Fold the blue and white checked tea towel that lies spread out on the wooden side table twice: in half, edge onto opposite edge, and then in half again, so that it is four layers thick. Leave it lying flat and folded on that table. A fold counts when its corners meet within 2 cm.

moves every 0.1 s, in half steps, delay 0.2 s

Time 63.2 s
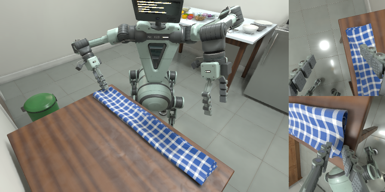C540 R443637435544582463445557561026e383621528 L562597355520592468428492431100e594549446

R498502501499500498493
R497504503
R497506503500500500494
R495506504500500500494
R496508506
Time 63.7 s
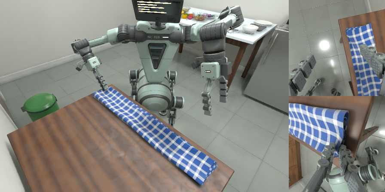C540 R443637435545582463446557561012e383621528 L562597354520592468428492431100e594549446

R497508503
R498504501
R498502501501500502500
R500498500501500502495
R499486498
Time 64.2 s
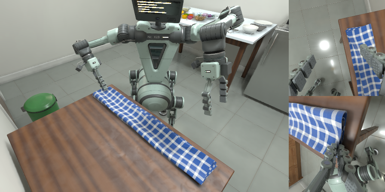C540 R443639435545581463446558561002e384624529 L562597355520592468428492431100e594549446

R497472497
R490464493
R484460490
R482462484
R480464480
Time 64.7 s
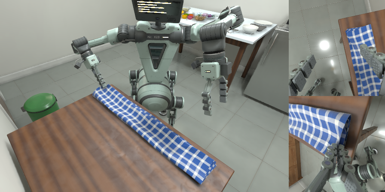C540 R441633435544582463445557561001e382621527 L562597355520592468428492431100e594549446

R477472479
R480478480
R488488488
hold
hold
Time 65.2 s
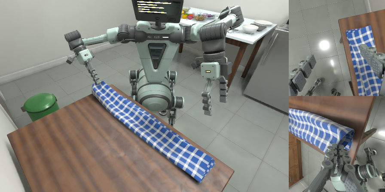C540 R436625430544582463445557561001e380613522 L562597355521592468428492431100e594549446

hold
hold
L470504527504514505490
L443506553509528509479
L432506564509532511500
L432508562508534512468
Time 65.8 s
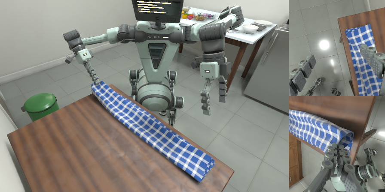C540 R435624429544582463445557561001e380613522 L559598357518593468426491434100e595548447

L430512563508536512500e525498511
L430512563506534513466e519498509
L427514562505534511500
L427514562504536509481
L423516563503536507500
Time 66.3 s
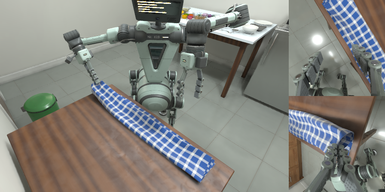C540 R435624429544582463445557561001e380613522 L540600374498596471409486460063e603547450

L423518563501536508481
L422518564501536508500
L422518564501536506487e486502493
L420520565498536505500
L422520564495536504494
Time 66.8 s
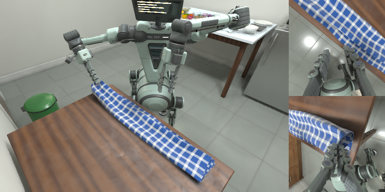C540 R435624429544582463445557561001e380613522 L519605391482596476402480492032e603550449

L425522567494536505500
R499500498 L428522568490534507496
R491502489 L430522569488534508500e480498494
R485504481 L430524569485534507495
R481508478 L432526564485532507500
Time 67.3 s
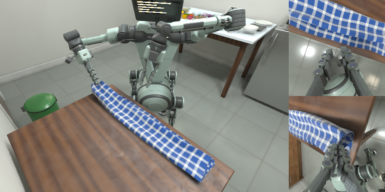C540 R435624429544582463445557561001e380613522 L498611410471593479406477526016e598550446

R481510478 L430526563486532508497
R484514479 L425528558484532509500
R485516482 L422530551484530509493
R487520486 L419532539484528509500e440506488
R491520489 L416532527485526507500
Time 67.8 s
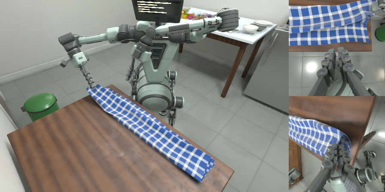C540 R431627423544582463445557561001e379609520 L478618428458588477421477557007e588550444

R495512494 L418530513487522506500
L424528502489516505500
L435524497491510504500
L447520495495506502500
L472510495497504503500
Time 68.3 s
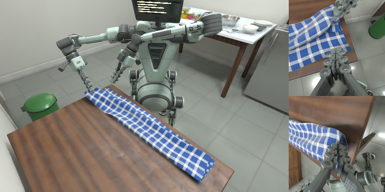C540 R429630421544582463445557561001e379609520 L456626434448582476437482576000e570554440

hold
hold
hold
hold
hold
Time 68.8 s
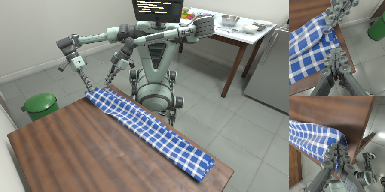C540 R429630421544582463445557561001e379609520 L448629434445580476440483578000e564557439

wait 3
L484506485489494501500
L470514472481490502500
L464518470479490503500
R500500500 L470520472482492504500
L474522477
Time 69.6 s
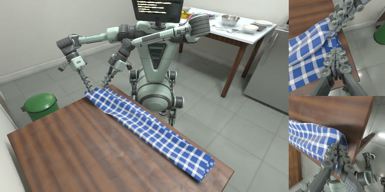C540 R429630421544582463445557561001e379609520 L444631430446577466437489577000e559556440

L478522481497498499500
L487520486e481508502
L492518493
L496514495
L499512498
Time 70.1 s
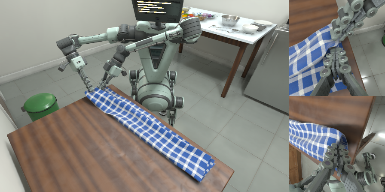C540 R429630421544582463445557561001e379609520 L439636425447575460435494575000e550559441

L500506500
hold
R498492495 L500504500500500500500
R494482492
R493476490
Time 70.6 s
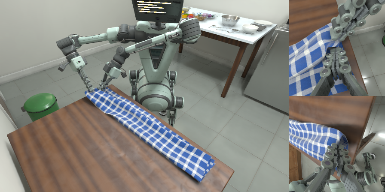C540 R429630421544582463445557561001e379609520 L438638424446574460435494575000e549560441

R495476489
R495478489
R495480489
R497488493
hold
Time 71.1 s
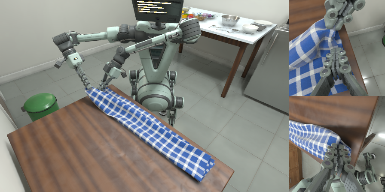C540 R427624418544582463445557561001e378603518 L438638424446574460435494575000e549560441

hold
hold
hold
R499496498
R497492497
R497490497
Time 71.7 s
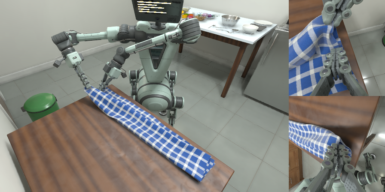C540 R427623417544582463445557561001e378602517 L438638424446574460435494575000e549560441

R497490497
R497492497
hold
hold
hold
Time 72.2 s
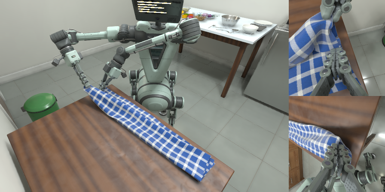C540 R426621417544582463445557561001e378600516 L438638424446574460435494575000e549560441

hold
L500506500
L499508498
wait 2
R499496498 L500508500
R497492497
R496488495
R496490495
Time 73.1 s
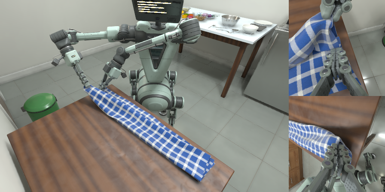C540 R426620417544582463445557561001e378600516 L438638424446574459435494575000e549560441

R497494497
hold
R499498498
hold
hold
hold
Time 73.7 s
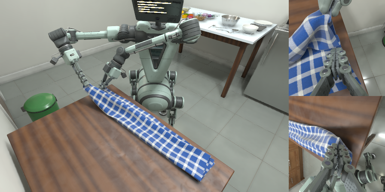C540 R426618416544582463445557562001e378598516 L438638424446574459435494575000e549560441

R500510500 L501506502
R500520500 L502502504
R499526503 L505492506
R500528504 L511480510
R502528504 L512470512
R502528504e501508511 L509468509
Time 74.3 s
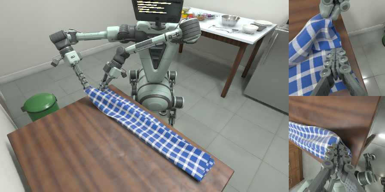C540 R426622416544582463445557561001e378600516 L439638425446574460435494575000e550560441

R499524503e501508511 L504474505
R498518501 L503482501
R499510498 L500490500
hold
hold
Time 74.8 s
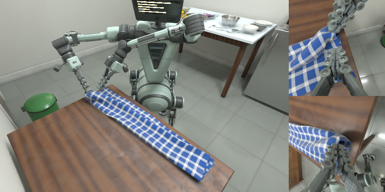C540 R426629417544582463445557561001e378604518 L441631427446574460435494575000e553555442

hold
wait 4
R499498498507500492500 L487512491
R497494497513500485500 L476522480
R496494495516500482500 L474522477
R497494497517500484500 L477516478
